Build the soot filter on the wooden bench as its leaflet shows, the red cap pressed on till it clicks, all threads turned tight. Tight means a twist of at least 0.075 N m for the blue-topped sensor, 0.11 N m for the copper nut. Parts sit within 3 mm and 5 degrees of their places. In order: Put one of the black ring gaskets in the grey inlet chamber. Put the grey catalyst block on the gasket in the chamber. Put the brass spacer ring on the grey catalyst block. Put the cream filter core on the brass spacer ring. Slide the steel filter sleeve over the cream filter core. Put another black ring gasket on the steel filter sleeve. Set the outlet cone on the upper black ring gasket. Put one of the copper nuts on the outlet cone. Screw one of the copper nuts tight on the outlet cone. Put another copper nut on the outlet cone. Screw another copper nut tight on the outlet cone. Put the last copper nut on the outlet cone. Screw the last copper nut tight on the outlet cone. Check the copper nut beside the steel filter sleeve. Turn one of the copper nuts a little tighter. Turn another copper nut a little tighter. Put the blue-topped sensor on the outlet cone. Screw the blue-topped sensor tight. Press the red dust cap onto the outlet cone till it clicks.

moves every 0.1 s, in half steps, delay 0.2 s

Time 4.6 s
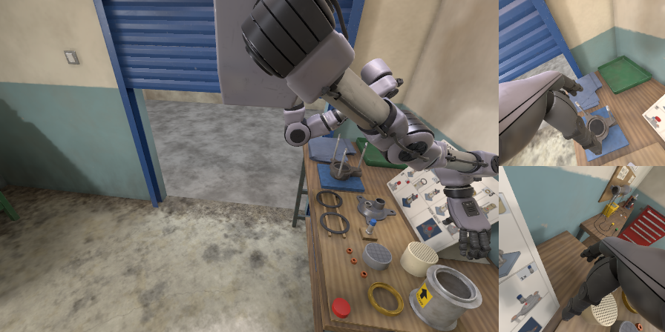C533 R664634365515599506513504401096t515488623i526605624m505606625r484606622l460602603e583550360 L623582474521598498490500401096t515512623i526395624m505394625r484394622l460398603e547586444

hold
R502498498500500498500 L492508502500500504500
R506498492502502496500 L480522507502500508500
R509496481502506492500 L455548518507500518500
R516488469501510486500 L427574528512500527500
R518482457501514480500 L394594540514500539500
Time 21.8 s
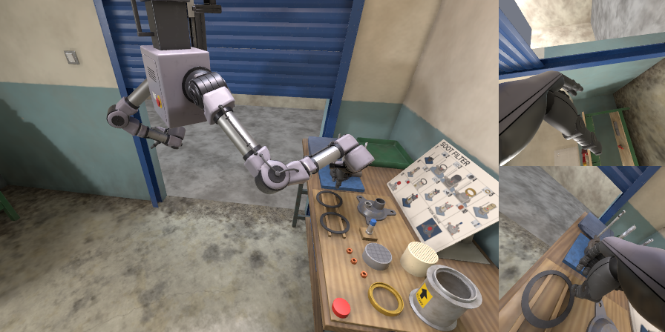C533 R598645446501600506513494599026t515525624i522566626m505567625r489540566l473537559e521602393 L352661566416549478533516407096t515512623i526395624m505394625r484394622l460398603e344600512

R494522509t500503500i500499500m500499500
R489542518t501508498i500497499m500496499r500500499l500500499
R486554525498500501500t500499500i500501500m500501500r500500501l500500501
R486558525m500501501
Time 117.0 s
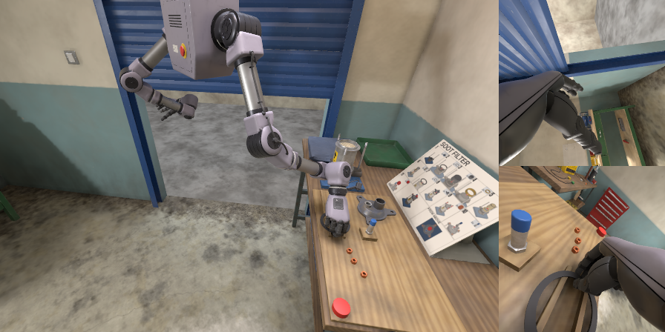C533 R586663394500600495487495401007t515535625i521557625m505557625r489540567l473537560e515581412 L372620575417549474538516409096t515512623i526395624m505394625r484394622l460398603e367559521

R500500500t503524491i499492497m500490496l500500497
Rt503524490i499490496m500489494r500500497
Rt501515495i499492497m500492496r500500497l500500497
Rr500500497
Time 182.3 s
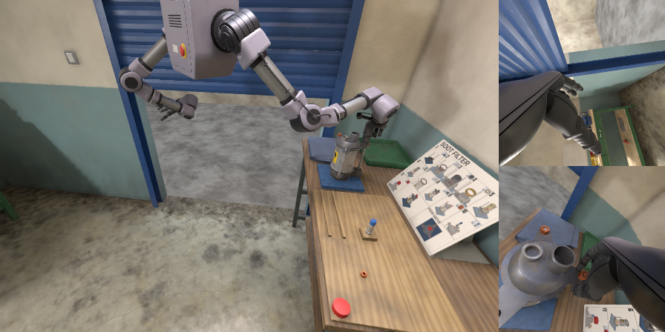C533 R638615483500600501538499593015t516526624i522570626m505543574r489540566l473538559e553571439 L372620575417549474538516409096t515512623i526395624m505394625r484394622l460398603e367559521

R499500552
R459502553
R446502513
R457502473
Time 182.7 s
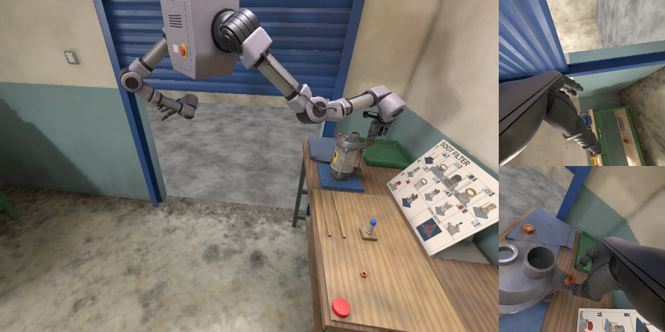C533 R643615489500600501538499592016t513524625i522567626m505543574r489540566l473538559e558566447 L372620575417549474538516409096t515512623i526395624m505394625r484394622l460398603e367559521

R496502452t504506499
R543500449t501502499
R556498483
R543498524t499499500
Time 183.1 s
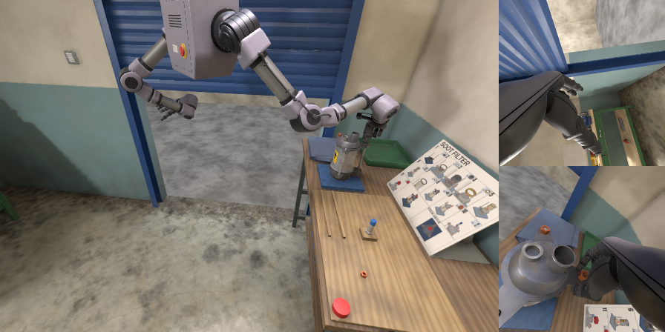C533 R639616483500600501538499593016t516527624i523572626m505543574r489540566l473538559e555569440 L371620575417549474538516409096t515512623i526395624m505394625r484394622l460398603e367559521

R516500545i500497499
R501502533i500499500
R501500509
R502498499
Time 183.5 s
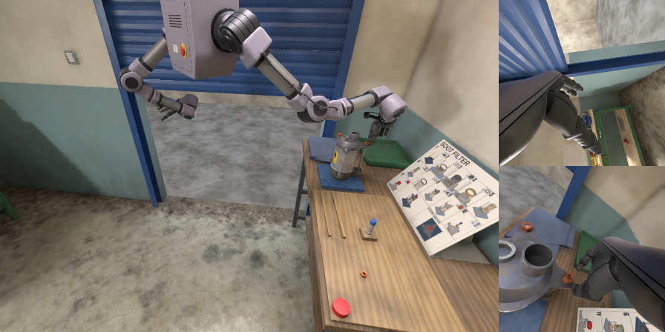C533 R645615488500600501538499592014t515526624i522567625m505543574r489540566l473538559e559565448 L372620575417549474538516409096t515512623i526395624m505394625r484394622l460398603e367559521

hold
hold
R470500513
R442500518
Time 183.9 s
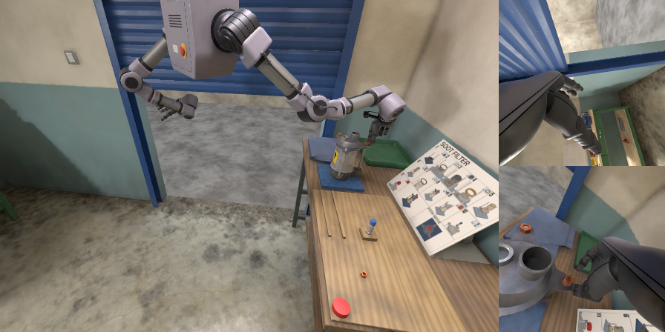C533 R645615488500600501538499592014t515526624i522567626m505543574r489540566l473538559e559565448 L372620575417549474538516409096t515512623i526395624m505394625r484394622l460398603e367559521

R443504491
R473504460t506505500
R523500445
R556500462t501501500
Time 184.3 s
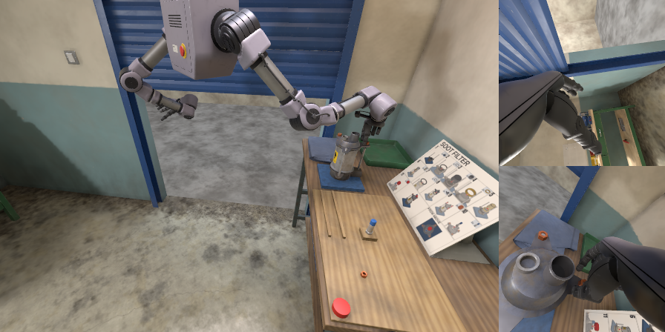C533 R636615488500600500538500592016t514524624i522567626m505543574r489540566l473538559e553571443 L371620575417549474538516409096t515512623i526395624m505394625r484394622l460398603e367559521

R553498507
R524498542
R476502557
R446502537
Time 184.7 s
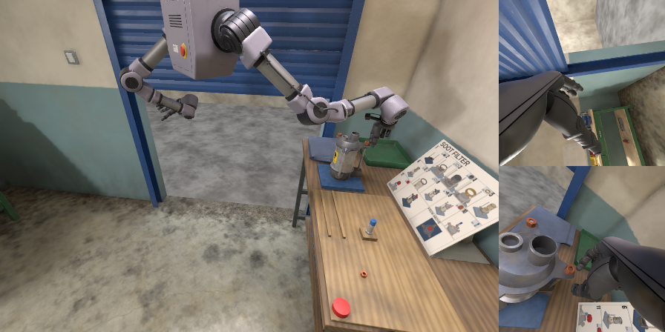C533 R645615484500600501538499592014t516526624i522567626m505543574r489540566l473538559e558566443 L372620575417549474538516409096t515512623i526395624m505394625r484394622l460398603e367559521

R449502489
R473504460
R523500448
R554498463
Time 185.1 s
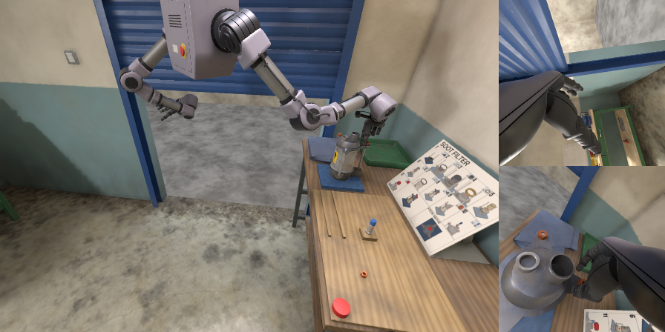C533 R636616486500600500538500592015t515525625i522567626m505543574r489540566l473538559e552571440 L371620575417549474538516409096t515512623i526395624m505394625r484394622l460398603e367559521

R551498507
R524500542
R478502556
R448500538
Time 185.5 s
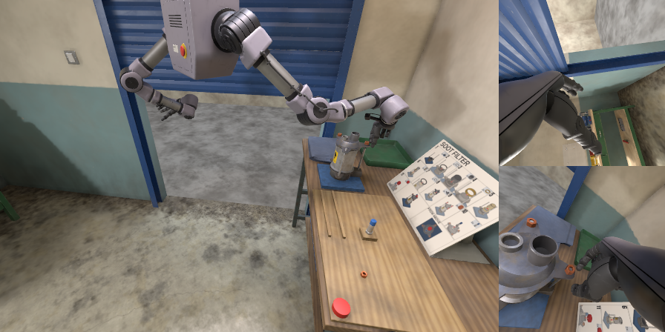C533 R644615486500600501538499592014t515526624i522567626m505543574r489540566l473538559e559566446 L372620575417549474538516409096t515512623i526395624m505394625r484394622l460398603e367559521

R447502490
R473504460
R521500446
R554498463
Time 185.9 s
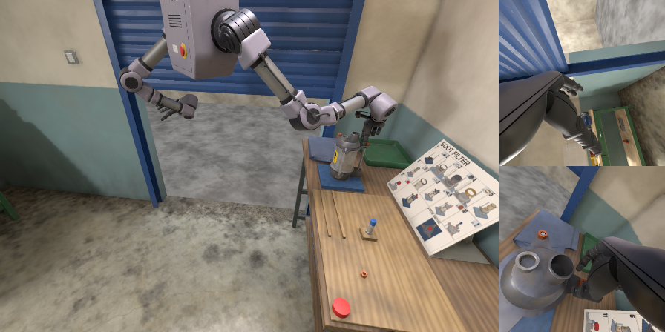C533 R636616488500600500538500592015t515525625i522567626m505543574r489540566l473538559e553571443 L372620575417549474538516409096t515512623i526395624m505394625r484394622l460398603e367559521

R551498507
R524498542
R477502555
R447500539
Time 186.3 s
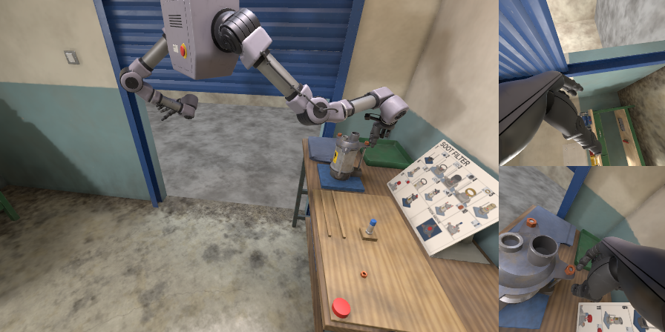C533 R644615485500600501538499592014t515526624i522567626m505543574r489540566l473538559e559566446 L372620575417549474538516409096t515512623i526395624m505394625r484394622l460398603e367559521

R448502492
R473504460
R521500446
R554498463
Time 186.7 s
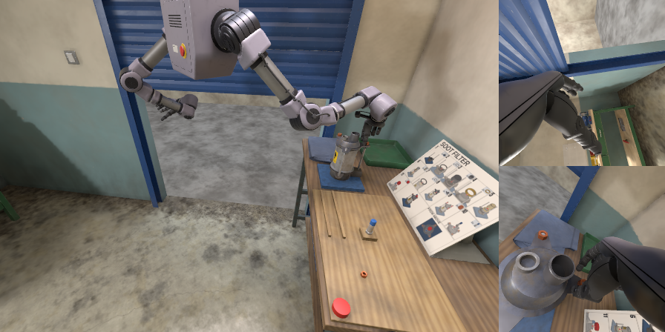C533 R636616488500600500538500592015t515525625i522567626m505543574r489540566l473538559e553571443 L372620575417549474538516409096t515512623i526395624m505394625r484394622l460398603e367559521

R553498507
R525498541
R478502556
R446502537
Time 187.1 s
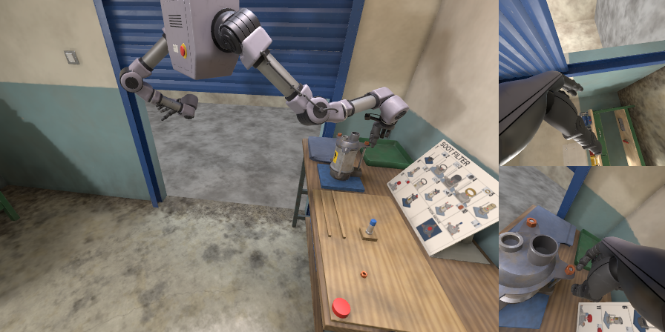C533 R645615484500600501538499592015t515526624i522567626m505543574r489540566l473538559e558566443 L372620575417549474538516409096t515512623i526395624m505394625r484394622l460398603e367559521

R450502491
R473504460
R523500448
R553500461
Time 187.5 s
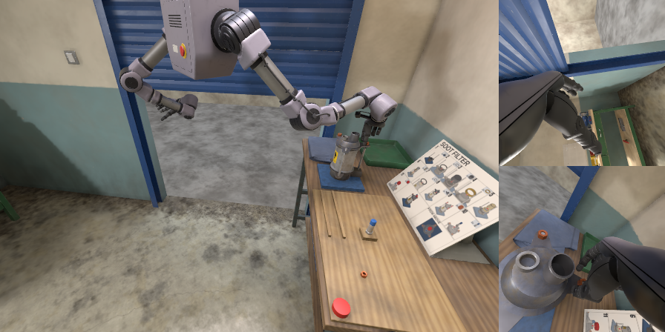C533 R636616486500600500538500592015t515525625i522567626m505543574r489540566l473538559e552571440 L371620575417549474538516409096t515512623i526395624m505394625r484394622l460398603e367559521

R552498505
R524498542
R475500556
R446502537
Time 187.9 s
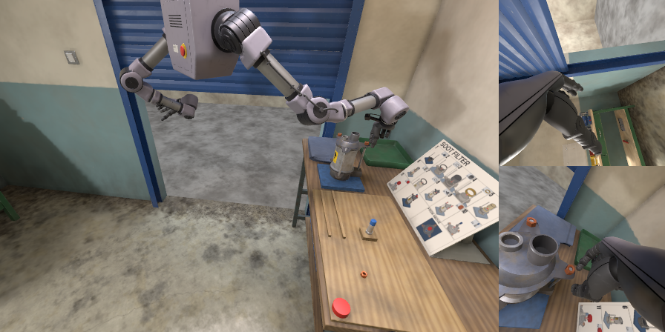C533 R645616486500600501538499592014t515526624i522567626m505543574r489540566l473538559e559566446 L372620575417549474538516409096t515512623i526395624m505394625r484394622l460398603e367559521

R450504491
R474504459
R521500446t502503500
R553500461t501501500
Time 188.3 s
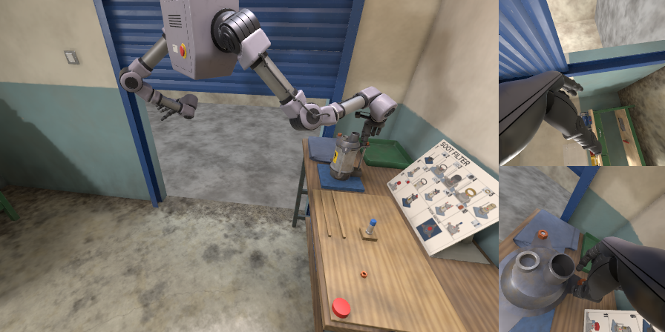C533 R636616488500600500538500592015t515525624i522567626m505543574r489540566l473538559e553571443 L372620575417549474538516409096t515512623i526395624m505394625r484394622l460398603e367559521

R551500507t499500500
R524498542t499499500
R478500556
R451500538
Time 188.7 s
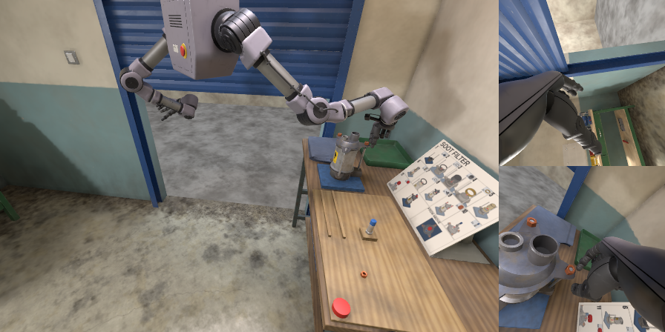C533 R644616486500600501538499592014t515526624i522567626m505543574r489540566l473538559e559566446 L372620575417549474538516409096t515512623i526395624m505394625r484394622l460398603e367559521

R466502499
R497504478t506506500
R516500474t504505499
hold
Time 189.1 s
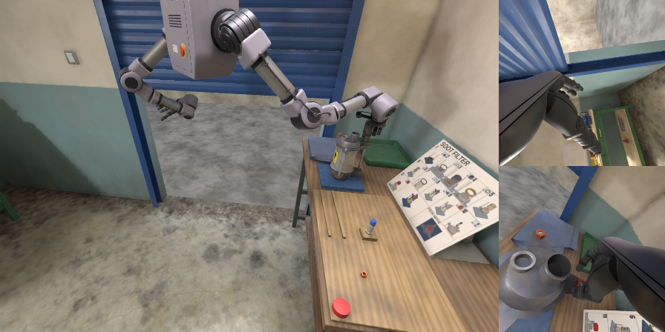C533 R639616488500600501538500592015t515525625i522567626m505543574r489540566l473538559e554570444 L372620575417549474538516409096t515512623i526395624m505394625r484394622l460398603e367559521

R499500498t499500500
hold
R502494499
R500468500
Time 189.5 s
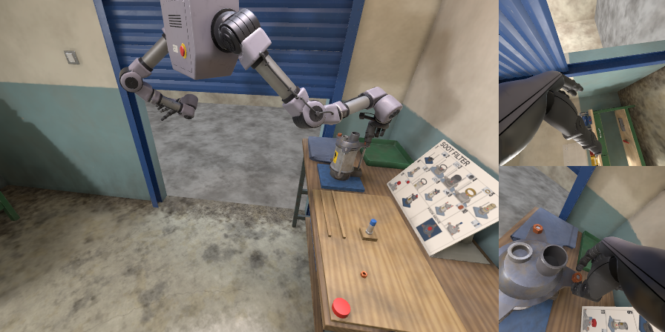C533 R640616486500600501538499592014t515526624i522567626m505543574r489540566l473538559e555569443 L372620575417549474538516409096t515512623i526395624m505394625r484394622l460398603e367559521

R499440496500502500500
R491436470500512500500
R480460439498526501500
R464498406498540501500
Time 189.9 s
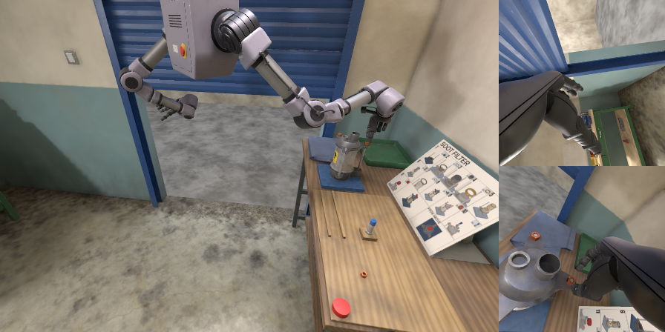C533 R640606484500600501541499591014t515526625i522567626m505543574r489540566l473538559e555568438 L372620575417549474538516409096t515512623i526395624m505394625r484394622l460398603e367559521

R457530389501550502500
R453546379501554502500
R454546376500554500500
R454546376500554500500
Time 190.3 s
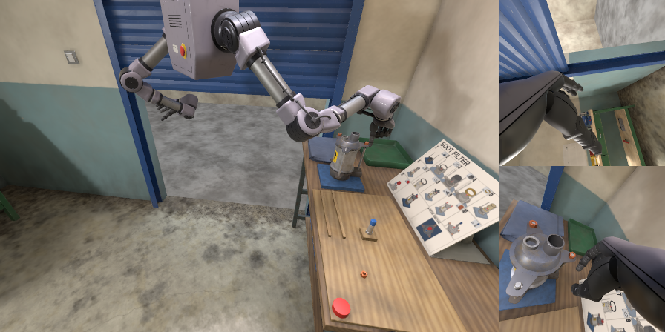C533 R633608465500600500565500576014t515526625i522567626m505543574r489540566l473538559e546569418 L372620575417549474538516409096t515512623i526395624m505394625r484394622l460398603e367559521

R453546375500554500500
R455546378502554499500
R455546378502554499500
R452548377501556502500
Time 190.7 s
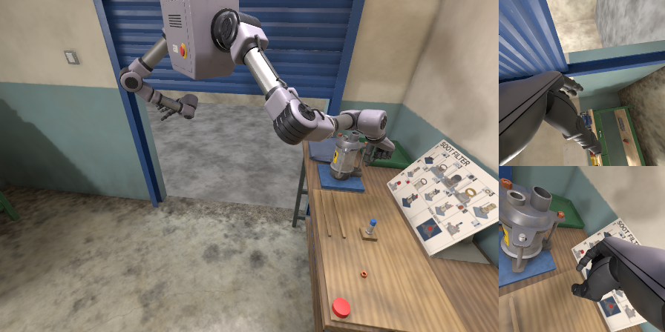C533 R623619437500600500591500542014t515526625i522567626m505543574r489540566l473538559e531552387 L372620575417549474538516409096t515512623i526395624m505394625r484394622l460398603e367559521

R452548377501556502500
R454548376501556502500
R453546375500556500500
R455546374500556500500
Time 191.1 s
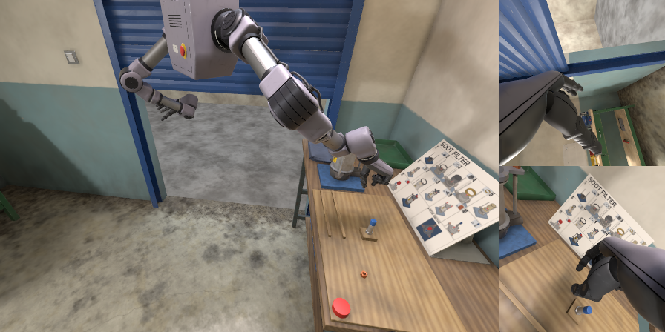C533 R613628412500600500600500505014t515526625i522567626m505543574r489540566l473538559e527537377 L372620575417549474538516409096t515512623i526395624m505394625r484394622l460398603e367559521

R455544378500554500500
R454546376500556500500
R454546376500556500500
R455546378500556500500
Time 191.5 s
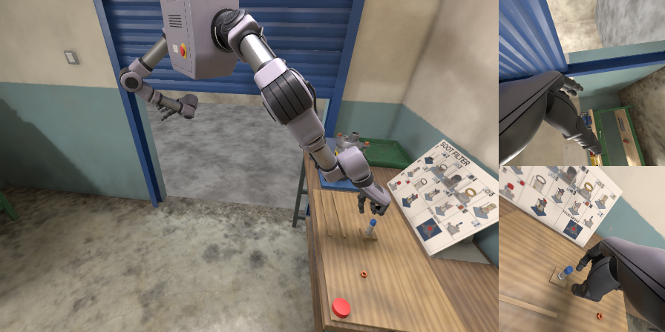C533 R604638386500600500594500466014t515526625i522567626m505543574r489540566l473538559e521536375 L372620575417549474538516409096t515512623i526395624m505394625r484394622l460398603e367559521

R455544378498554501500
R454546376498554501500
R460544389498550501500
R472548424497536499500
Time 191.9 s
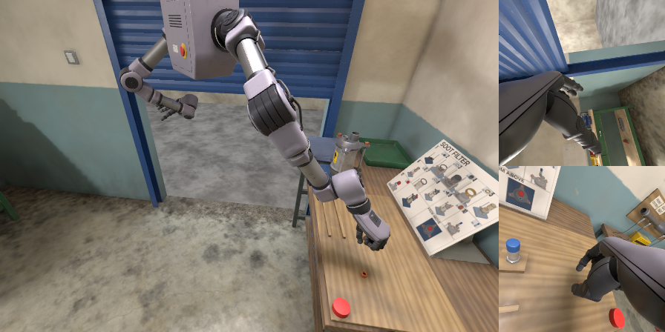C533 R595647360500600501574501432014t515526625i522567626m505543574r489540566l473538559e514545377 L372620575417549474538516409096t515512623i526395624m505394625r484394622l460398603e367559521

R487548463499518498500
R496534491
R500512500498502501500
hold
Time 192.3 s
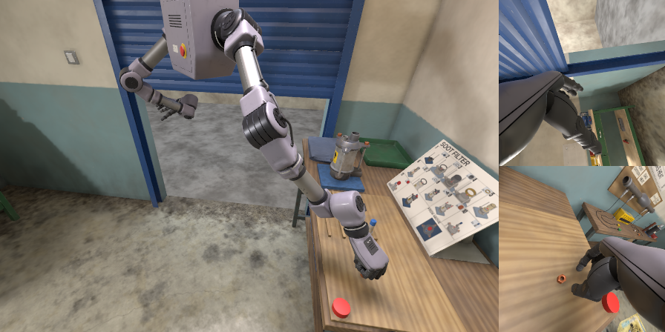C533 R591656349500600501561501421014t515526625i522567626m505543574r489540566l473538559e513555382 L372620575417549474538516409096t515512623i526395624m505394625r484394622l460398603e367559521

hold
R511510509500488500500
R520520515499476498500
R522526519499474498500
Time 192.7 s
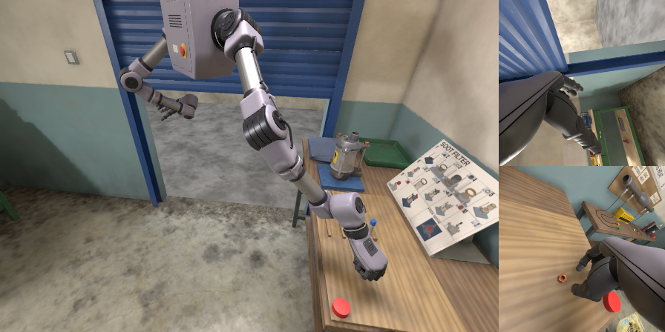C533 R591657350499600500563501422014t515526625i522567626m505543574r489540566l473538559e513558384 L372620575417549474538516409096t515512623i526395624m505394625r484394622l460398603e367559521

R517524515499480498500
R510526508500488500500
R504526502
R501516502
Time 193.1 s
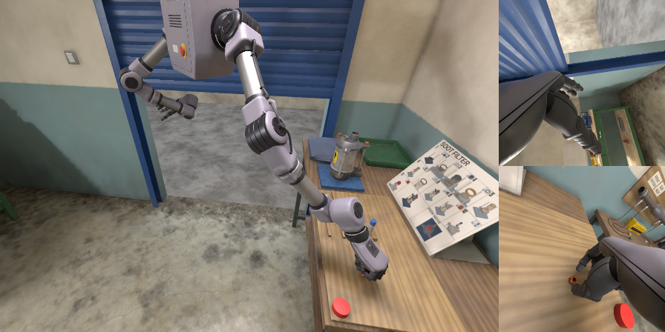C533 R595662353500600500574500432014t515526625i522567626m505543574r489540566l473538559e515565390 L372620575417549474538516409096t515512623i526395624m505394625r484394622l460398603e367559521

R500506500
hold
Ri500501500
Rt500502500i500498500
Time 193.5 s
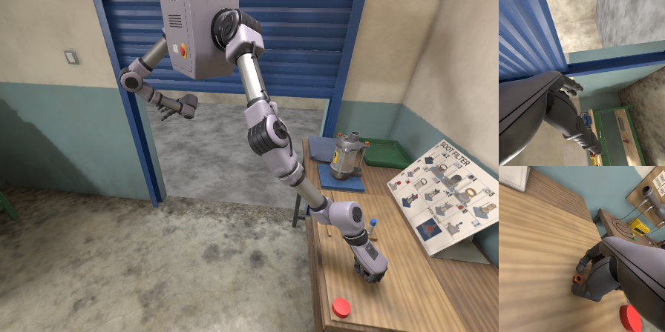C533 R595664353500600500574500433013t515526625i522566626m505543574r489540566l473538559e516567393 L372620575417549474538516409096t515512623i526395624m505394625r484394622l460398603e367559521

Rt500505500i500495500
Rt500506500
Rt500505500i499494500
Rt500505500i499494500
Rt500506500i499494500
Rt501503499i500496499
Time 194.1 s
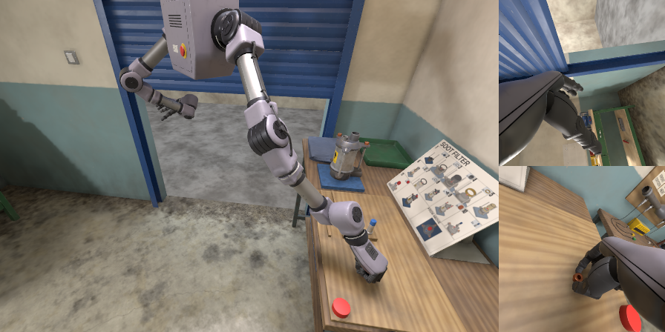C533 R595664353500600500574500433006t515531625i522561626m505543574r489540566l473538559e516567393 L372620575417549474538516409096t515512623i526395624m505394625r484394622l460398603e367559521

Rt501509497i499492497m500500498r500500499l500500499
Rt502514495i499487494m500500497r500500497l500500497
Rt502515495i499485494m500500497
Rt503515495i499484494m500500497r500500497
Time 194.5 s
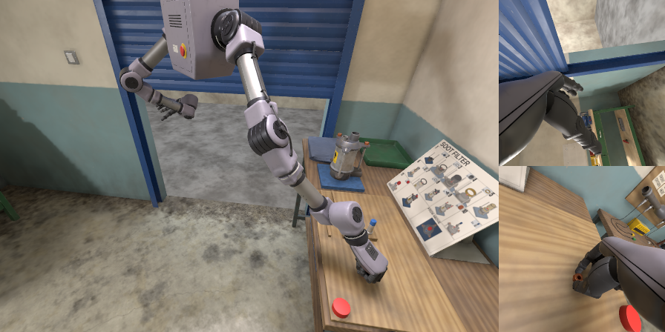C533 R595664353500600500574500433003t514533624i522559626m505544573r489540565l473538558e516567393 L372620575417549474538516409096t515512623i526395624m505394625r484394622l460398603e367559521

Ri499485494m500500497r500500497l500500498
Rm500500497l500500498
Rm500500497r500500497l500500498
Rm500500497l500501498
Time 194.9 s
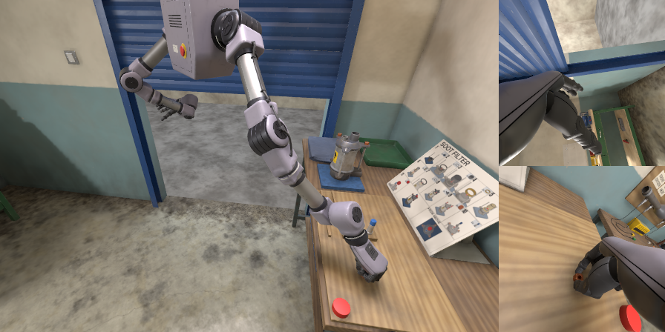C533 R595664353500600500574500433003t514534624i521559626m505544569r489540561l473538556e516567393 L372620575417549474538516409096t515512623i526395624m505394625r484394622l460398603e367559521

R500496500m500500497r500501497l500501498
R501470502
R502442511m500500497r500501498l500501498
R507430546500496500500
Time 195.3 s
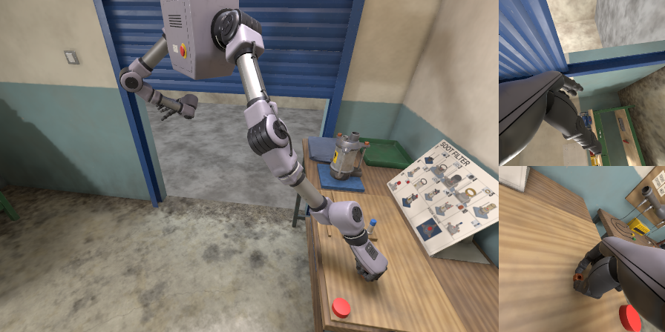C533 R595662353500600500574500432003t514533624i521559626m505544565r488541557l473539553e515565390 L372620575417549474538516409096t515512623i526395624m505394625r484394622l460398603e367559521

R511436587500492500500
R515442618500490500500m500501499r500501499l500501499
R516446622501490502500
R517446624503488501500
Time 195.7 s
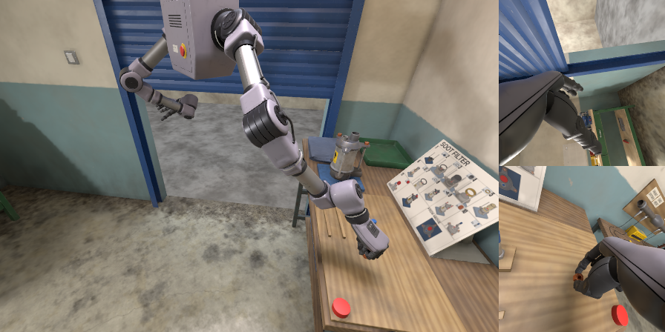C533 R597650365500600499576499435003t514533624i521559626m505544563r488542556l472539551e513553381 L372620575417549474538516409096t515512623i526395624m505394625r484394622l460398603e367559521

R516444625503488501500
R514446624501488502500
R516446622501490502500
R517446624501490502500
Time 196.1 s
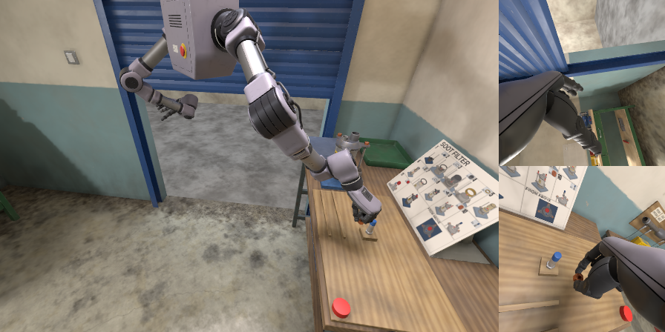C533 R600638393500600499581499442003t514533624i521559626m505545562r488543556l472540551e517545377 L372620575417549474538516409096t515512623i526395624m505394625r484394622l460398603e367559521

R517446627501488502500
R517446627500488500500
R516448622500490500500
R516446622500490500500
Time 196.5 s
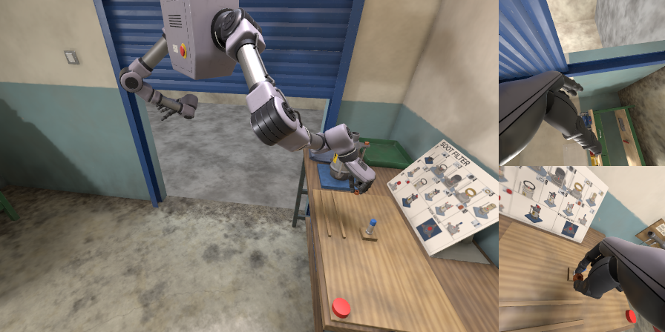C533 R603627418500600500586500448003t514533624i521559626m505545562r488543556l472540551e517556384 L372620575417549474538516409096t515512623i526395624m505394625r484394622l460398603e367559521

R517446624500488500500
R516448622500488500500
R516448622500490500500
R517448620500490500500
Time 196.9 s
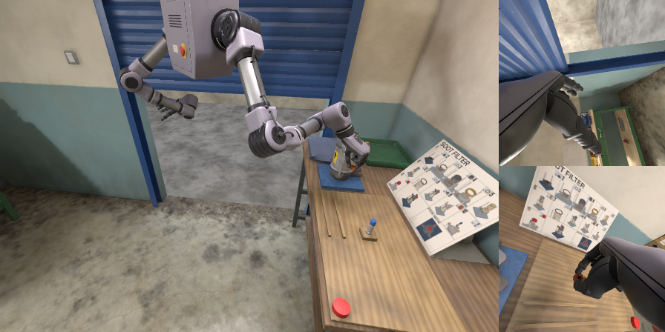C533 R606617440500600499589500454003t514533624i521559626m505545562r488543556l472540551e516573400 L372620575417549474537516409096t515512623i526395624m505394625r484394622l460398603e367559521

R516454615500490500500
R510482578500492500500t505515496i499484494
R505508543
R500514514
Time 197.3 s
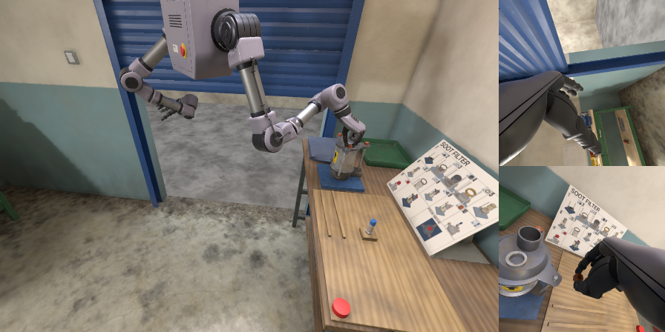C533 R609607466500600500592500461003t514533624i521559626m505545562r488543556l472540551e520589437 L372620576417549474537516409096t515512623i526395624m505394625r484394622l460398603e367559521

R501506504
hold
hold
hold
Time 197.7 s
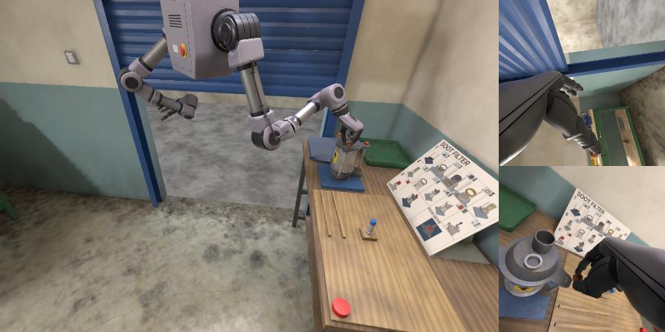C533 R609609468500600500592500462004t515533625i521559626m505545562r488543556l472540551e519590441 L372620575417549474538516409096t515512623i526395624m505394625r484394622l460398603e367559521

hold
R502508511
R505516521
R504520519
R501518509
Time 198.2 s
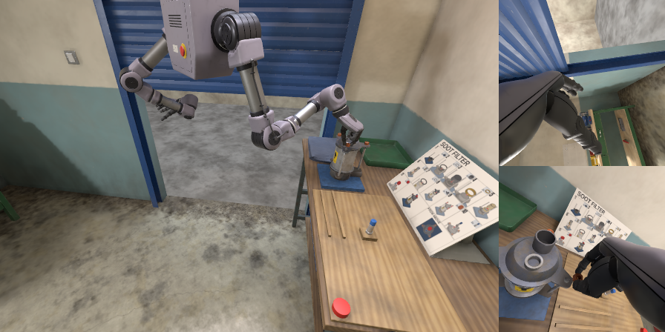C533 R610610470500600500592500462004t515533625i521559626m505545562r488543556l472540551e519590443 L372620575417549474538516409096t515512623i526395624m505394625r484394622l460398603e367559521

R500510500
R500504500
hold
hold
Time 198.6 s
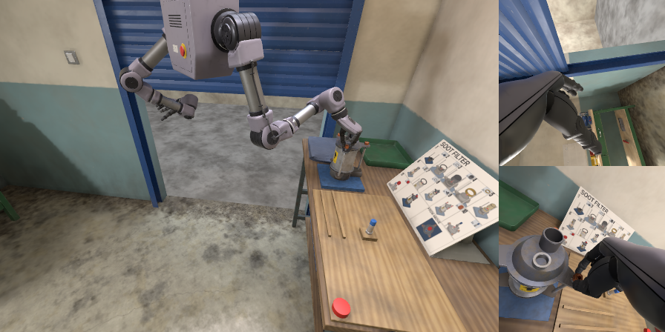C533 R610613471500600500592500462004t515533625i521559626m505545562r488543556l472540551e518590444 L372620575417549474538516409096t515512623i526395624m505394625r484394622l460398603e367559521

R500502500t502515495
hold
R500504500
R500506500
R500506500
